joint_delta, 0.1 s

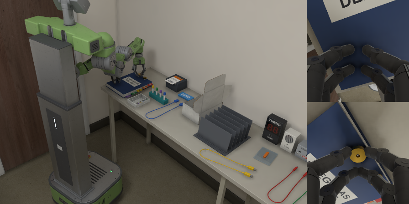R joints -19 47 39 1 34 -114 99, 628 -20 49, -7 -8 -99, 74 -67 0, 16, tips 19 -15 145, 18 17 146, -18 5 145, -18 -5 146. L joints -21 -35 85 62 50 -132 129, 438 51 49, 11 -7 -99, -52 -85 0, 11, tips 18 14 147, 18 -13 147, -18 -13 146, -18 13 146. Torso joints 649. Base. Camera -1047 -1337 1198, 68 48 -55, 59 -81 2

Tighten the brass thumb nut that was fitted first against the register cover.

R501499502498501497501499t500499500i500501500m500501500r500499500 L501497474514481527482527t500516500i500484500m500466501r500534502 T499 B500500500
